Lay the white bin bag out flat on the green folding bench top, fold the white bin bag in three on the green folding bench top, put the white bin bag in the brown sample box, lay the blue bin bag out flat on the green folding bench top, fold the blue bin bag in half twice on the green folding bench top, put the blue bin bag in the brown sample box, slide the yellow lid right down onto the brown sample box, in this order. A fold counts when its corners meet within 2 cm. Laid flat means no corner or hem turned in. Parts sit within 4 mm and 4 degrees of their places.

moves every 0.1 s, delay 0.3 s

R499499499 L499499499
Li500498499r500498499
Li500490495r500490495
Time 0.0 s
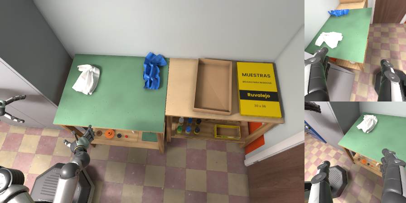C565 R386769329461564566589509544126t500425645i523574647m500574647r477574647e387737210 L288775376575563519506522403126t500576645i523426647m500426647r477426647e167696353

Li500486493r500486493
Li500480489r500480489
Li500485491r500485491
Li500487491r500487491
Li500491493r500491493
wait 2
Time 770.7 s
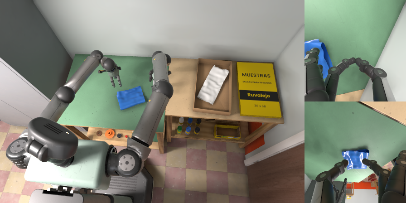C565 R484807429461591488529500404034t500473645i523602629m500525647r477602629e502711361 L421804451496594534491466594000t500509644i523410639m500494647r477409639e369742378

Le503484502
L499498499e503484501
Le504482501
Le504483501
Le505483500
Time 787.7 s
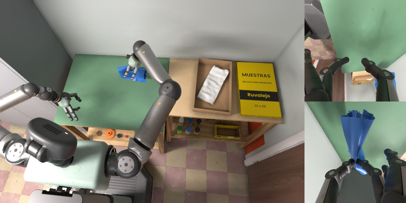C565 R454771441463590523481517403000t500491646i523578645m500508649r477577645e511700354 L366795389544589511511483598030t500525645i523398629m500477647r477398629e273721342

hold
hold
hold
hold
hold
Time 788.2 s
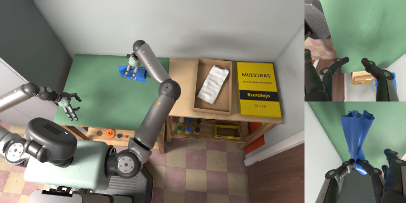C565 R455771442464590523481517403000t500491646i523578645m500508649r477577645e510699354 L366795389544589511511483598030t500525645i523398629m500477647r477398629e273721342

hold
hold
R501499499
R501499499500500501500
hold
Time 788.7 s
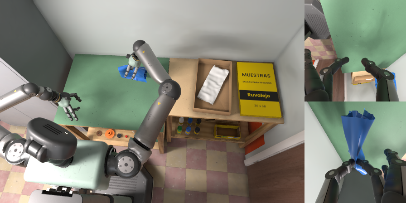C565 R455771442464590523481517403000t500491646i523578645m500508649r477577645e510699354 L366795389544589511511483598030t500525645i523398629m500477647r477398629e273721342

hold
hold
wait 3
B501496500
B501489500
B501480500
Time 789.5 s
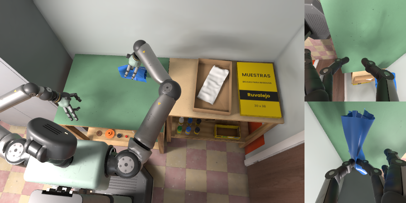C565 R455771442463590523481517403000t500491646i523578645m500508649r477577645e510700354 L366795389544589511511483598030t500525645i523398629m500477647r477398629e273721342

B502473500
B503465500
B504459501
L501499499 B504453501
B504447500
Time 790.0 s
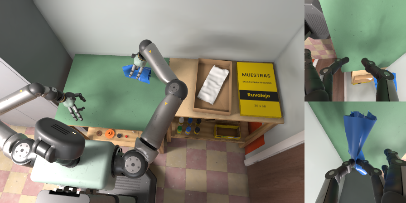C565 R465771441463590523481517403000t500491646i523578645m500508649r477577645e519700354 L376795389544589511511483598030t500525645i523398629m500477647r477398629e281721342

B504441500
B505438501
B506435501
B506432500
B505431501
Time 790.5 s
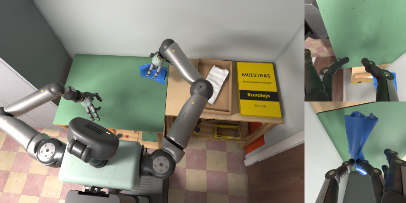C565 R493771441463590523481517403000t500491646i523578645m500508649r477577645e546700353 L404795388544589511510483598030t500525645i523398629m500477647r477398629e308721340

B505430501
B506431501
B506431500
B505435500
B505436500
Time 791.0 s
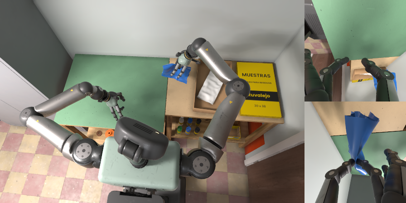C565 R527771440463590523481517403000t500491646i523578645m500508649r477577645e582700353 L438795387544589511510483598030t500525645i523398629m500477647r477398629e345721339

B505442501
B504446501
B504452501
B504457500
B503464500
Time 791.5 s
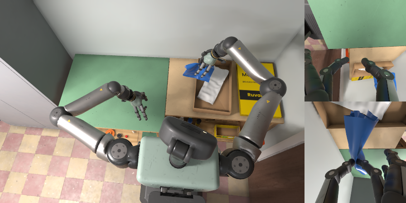C565 R566771439463590523482517403000t500491646i523578645m500508649r477577645e618700352 L477795386543589511510483598030t500525645i523398629m500477647r477398629e381721338

B502473500
B501480500
B501487500
hold
hold
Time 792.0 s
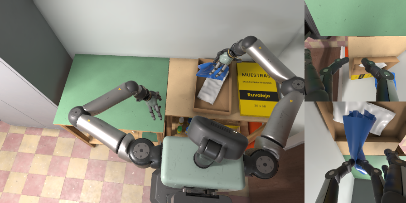C565 R586771439462590523481517403000t500491646i523578645m500508649r477577645e640700352 L497795385543590511510483598030t500525645i523398629m500477647r477398629e403721337

hold
hold
hold
hold
hold
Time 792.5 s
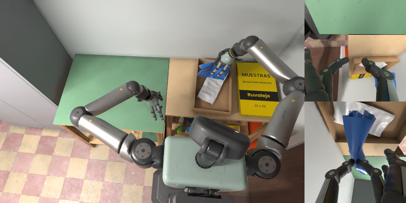C565 R587771439463590523482517403000t500491646i523578645m500508649r477577645e643700352 L498795385544589511510483598030t500525645i523398629m500477647r477398629e406721337

hold
hold
hold
hold
hold
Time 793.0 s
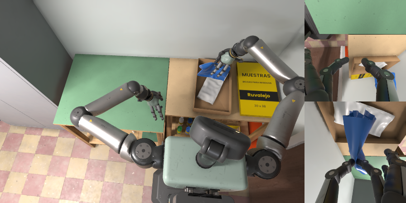C565 R587771438463590523482517403000t500491646i523578645m500508649r477577645e643700352 L499795385544589511510483598030t500525645i523398629m500477647r477398629e406721337

hold
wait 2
R502502501
R504506504
R508513508501500500500
R511517513502501500500
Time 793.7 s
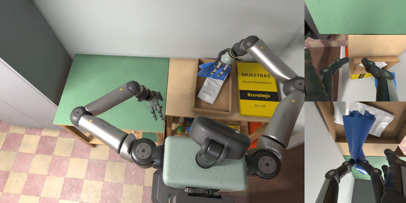C565 R587771438463590523482517403000t500491646i523578645m500508649r477577645e643700352 L499795385544589511510483598030t500525645i523398629m500477647r477398629e406721337

R513521516502501500500
R514524516502501500500
R511524513
R508524510
R505525505501500499500
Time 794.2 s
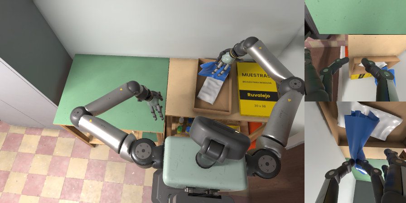C565 R592779445463590525481519404000t500491646i523578645m500508649r477577645e641704354 L499795385544589511510483598030t500525645i523398629m500477647r477398629e406721337

R502524500
R500523494500501500500
R499519489499500501500
R498517483498500501500
R496515478497500501500
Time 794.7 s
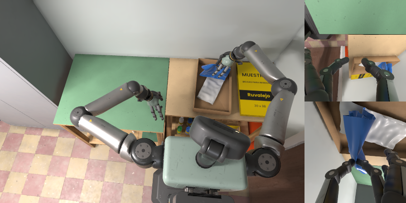C565 R595793450464590526481520404000t500491646i523578645m500508649r477577645e638712357 L499795385544589511510483598030t500525645i523398629m500477647r477398629e406721337

R496515476496500501500
R496514476496500501500
R496515476496500501500
R496516477496500501500
R496517478496500501500
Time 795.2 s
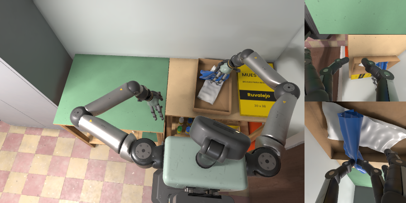C565 R593803441462590522481515403000t500491646i523578645m500508649r477577645e643717354 L499795385544589511510483598030t500525645i523398629m500477647r477398629e406721337

R496517478496500501500
R497517479496500501500
R497517480497500501500
R497517481497500500500
R497516483497500500500e500506499
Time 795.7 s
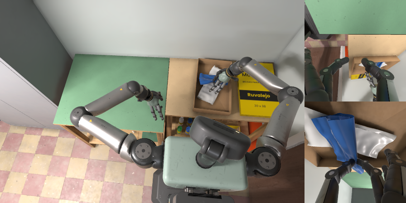C565 R591812428461591515480508402000t500491646i523578645m500508649r477577645e648722351 L499795385544589511510483598030t500525645i523398629m500477647r477398629e406721337

R497516484497499501500e499504500
R497514485497499501500e499507500
R498512488498500501500
R499510490498500500500
R499507492
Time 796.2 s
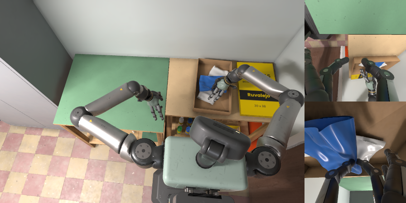C565 R589822419460591509480502402000t500491646i523578645m500508649r477577645e651725350 L499795385544589511510483598030t500525645i523398629m500477647r477398629e406721337

R499504495
hold
hold
hold
hold
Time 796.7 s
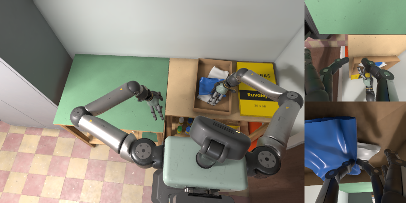C565 R589827414460591507481499402000t500491646i523578645m500508649r477577645e651728349 L499795385544589511510483598030t500525645i523398629m500477647r477398629e406721337

R500499499
hold
hold
hold
hold
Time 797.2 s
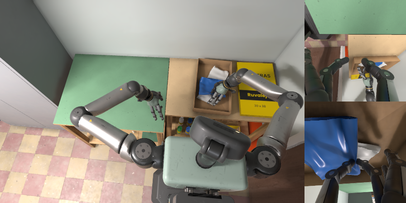C565 R589827414460591507481499402000t500491646i523578645m500508649r477577645e651728349 L499795385544589511510483598030t500525645i523398629m500477647r477398629e406721337

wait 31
Rt500510495i500505498m500484491r500505498
Rt500497498i500513493m500499496r500515492
Rt500487499i500518489m500513498r500522487
Rt500484499m500515498r500517489
Rt500486500i500512491m500515500r500511491
Rt500492500i500508494m500508500r500506495
Rt500497500m500503500
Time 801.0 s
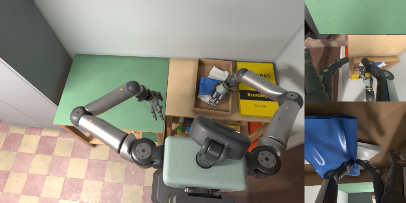C565 R589827414460591507481499402004t500488645i523589639m500509646r477591638e651728349 L499795385544589511510483598030t500525645i523398629m500477647r477398629e406721337

Ri500504497
hold
hold
R500500498
hold
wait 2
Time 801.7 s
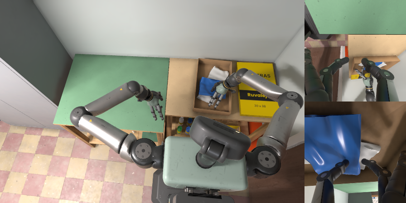C565 R589827414460591507481499402030t500475645i523603629m500523646r477603629e651728349 L499795385544589511510483598030t500525645i523398629m500477647r477398629e406721337

hold
R500499498
R500497498
R501493499
R501486500
R500479500
R502475501501500500500
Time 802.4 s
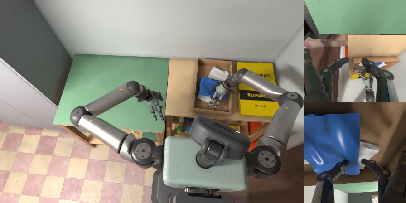C565 R588827414460591507481499402030t500475645i523603629m500523646r477603629e651728349 L499795385544589511510483598030t500525645i523398629m500477647r477398629e406721337

R505474504t500499500m500501500
R511476509501500499500t500498500m500502500
R519480515501499498500
R525484521501499497500
R529486525501499497500
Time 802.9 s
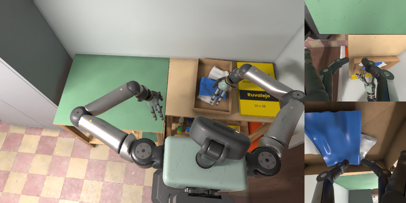C565 R590815416460591508481500402031t500475645i523603629m500524646r477603629e653723347 L499795385544589511510483598030t500525645i523398629m500477647r477398629e406721337

R529488525501498497500
R527489523501498497500
R521492516
R514494511
R507497505500500499500
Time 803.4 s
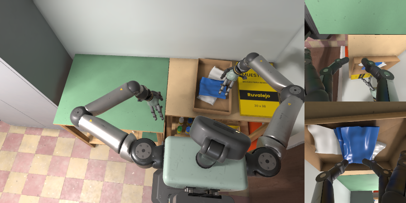C565 R603808428464593509483503402034t500474645i523603629m500525646r477603629e649717351 L499795385543589511510483598030t500525645i523398629m500477647r477398629e406721337

hold
hold
R500499498
hold
R501500498
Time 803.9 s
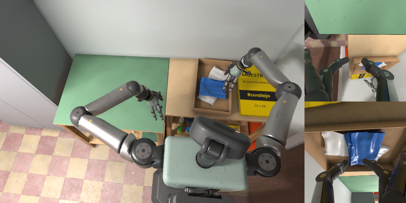C565 R610806433466594508484503401034t500473645i523603629m500525646r477603629e644715354 L499795385544589511510483598030t500525645i523398629m500477647r477398629e406721337

R501503498500501499500
R501508498499502498500
R501514498497503496500
R503519498496504495500
R503523498495504494500
R504525497495505494500
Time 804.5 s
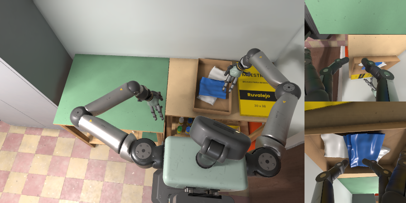C565 R610808433469595508482502402034t500473645i523603629m500525646r477603629e643716354 L499795385543589511510483598030t500525645i523398629m500477647r477398629e406721337

R503522497496505495500
R503518497497504495500
R502512497498502497500
R501506498498501498500
R501502498
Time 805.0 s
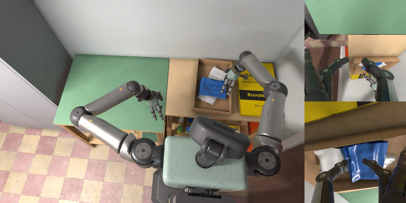C565 R612821432479598502474496404034t500473645i523603629m500525646r477603629e634722359 L499795385543589511510483598030t500525645i523398629m500477647r477398629e406721337

hold
hold
R500499498
R500501498
R500505499
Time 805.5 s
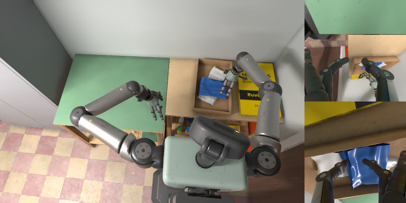C565 R613824432482598500472494404034t500473645i523603629m500525646r477603629e630725361 L499795385544589511510483598030t500525645i523398629m500477647r477398629e406721337

R500509499
R500510499
R501510499
R501510499
R500507499
